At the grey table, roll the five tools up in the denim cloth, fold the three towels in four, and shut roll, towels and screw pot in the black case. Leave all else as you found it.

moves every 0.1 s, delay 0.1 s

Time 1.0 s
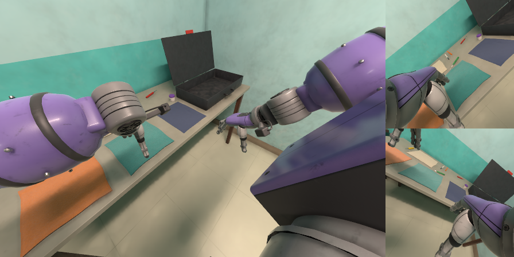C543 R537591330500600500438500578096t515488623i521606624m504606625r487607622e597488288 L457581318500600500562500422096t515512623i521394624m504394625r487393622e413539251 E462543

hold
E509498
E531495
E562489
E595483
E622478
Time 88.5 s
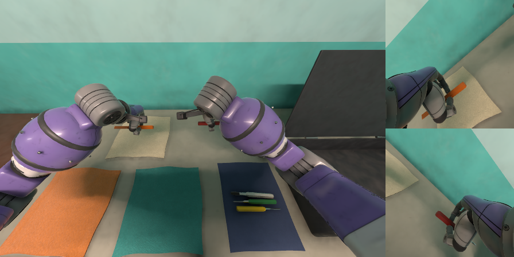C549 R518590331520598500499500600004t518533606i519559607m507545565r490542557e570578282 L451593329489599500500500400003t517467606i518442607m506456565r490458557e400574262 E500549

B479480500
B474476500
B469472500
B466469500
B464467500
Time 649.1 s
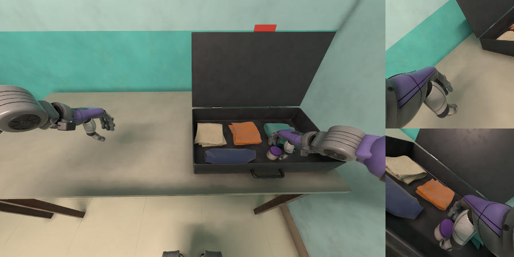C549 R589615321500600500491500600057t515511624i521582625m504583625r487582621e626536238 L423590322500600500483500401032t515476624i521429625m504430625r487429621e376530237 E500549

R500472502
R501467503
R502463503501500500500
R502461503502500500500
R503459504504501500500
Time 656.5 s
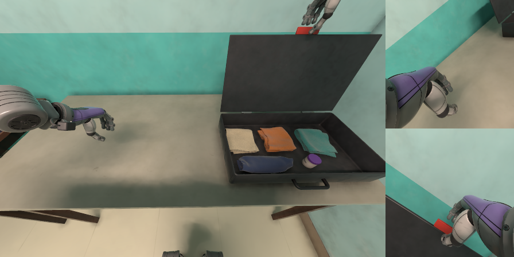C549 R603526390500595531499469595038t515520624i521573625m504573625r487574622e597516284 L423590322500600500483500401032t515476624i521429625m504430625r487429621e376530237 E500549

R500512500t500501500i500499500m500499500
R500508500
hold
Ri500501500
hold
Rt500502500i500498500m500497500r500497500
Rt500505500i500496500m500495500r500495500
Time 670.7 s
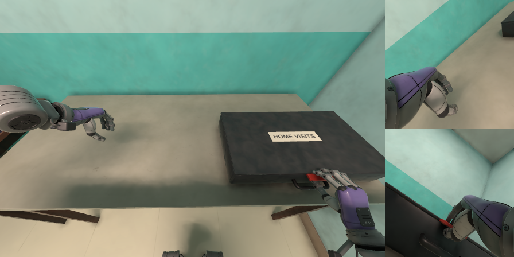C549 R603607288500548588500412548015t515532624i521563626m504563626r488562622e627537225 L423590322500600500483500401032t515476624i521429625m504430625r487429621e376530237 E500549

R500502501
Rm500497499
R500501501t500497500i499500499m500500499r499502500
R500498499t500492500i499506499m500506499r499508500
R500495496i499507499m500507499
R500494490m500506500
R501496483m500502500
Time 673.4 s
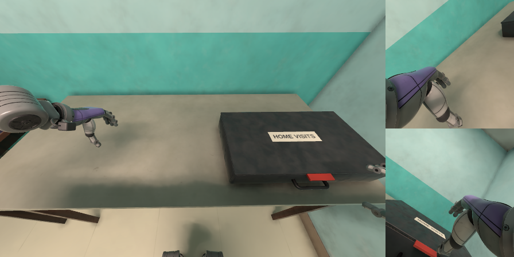C549 R607580272500567574500426567080t515500625i521594626m504594625r488595622e618496205 L423591322500600500483500401080t515501624i521406625m504406625r487405622e376531237 E500549

hold
hold
hold
hold
hold
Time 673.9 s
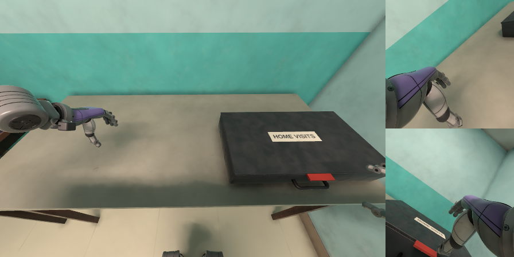C549 R607580272500567575500425567080t515500625i521594626m504594625r488595622e618496205 L423591322500600500483500401080t515501624i521406625m504406625r487405622e376531237 E500549

hold
hold
hold
hold
hold
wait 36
done
